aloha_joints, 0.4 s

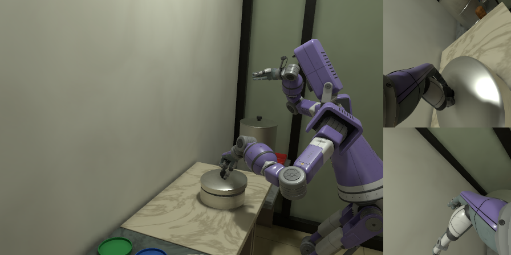R joints 103 53 -25 133 30 -115 138, 501 -290 548, 95 25 -17, 23 -97 -12, 96, tips 15 -12 123, 21 106 124, 4 106 125, -13 107 122. L joints 55 59 -32 122 55 -63 -17, 497 219 125, 32 22 -92, -56 83 0, 13, tips 17 -28 124, 15 -66 125, 7 -45 63, -10 -43 56. Torso joints 428. Base. Camera 98 1574 744, 37 -89 -27, -92 -39 3
[0.964, 1.033, -0.566, 2.131, 0.961, -1.106, -0.299, 0.13, 0.017, -0.028, 0.124, 0.015, -0.066, 0.125, 0.007, -0.045, 0.063, -0.010, -0.043, 0.056, 1.794, 0.927, -0.445, 2.316, 0.525, -2.004, 2.403, 1.00, 0.015, -0.012, 0.123, 0.021, 0.106, 0.124, 0.004, 0.106, 0.125, -0.013, 0.107, 0.122, 0.428, 0.000, 0.000, 0.000]

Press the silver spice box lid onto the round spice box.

[0.936, 1.022, -0.593, 2.161, 0.833, -1.100, -0.279, 0.00, 0.020, -0.065, 0.108, 0.021, -0.031, 0.109, 0.007, -0.044, 0.064, -0.010, -0.043, 0.056, 1.794, 0.927, -0.445, 2.316, 0.525, -2.005, 2.403, 1.00, 0.015, -0.012, 0.123, 0.021, 0.106, 0.124, 0.004, 0.106, 0.125, -0.013, 0.107, 0.122, 0.428, 0.000, 0.000, 0.000]
